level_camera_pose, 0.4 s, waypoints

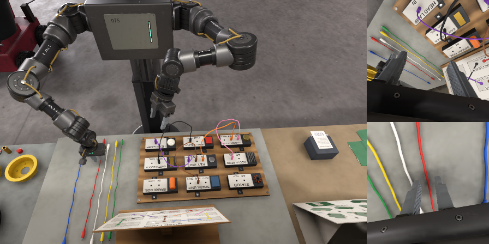R -429 1006 543, 0 100 1, -100 0 -8, 24. L -109 753 595, -27 94 -21, 61 0 -79, 70. Base. Camera 1032, 0 79 62, 100 0 0
R393751386500600501400500492024 L473688399473594479561500421070 B500500500

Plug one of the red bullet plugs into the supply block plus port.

R393755386500600500400500493024
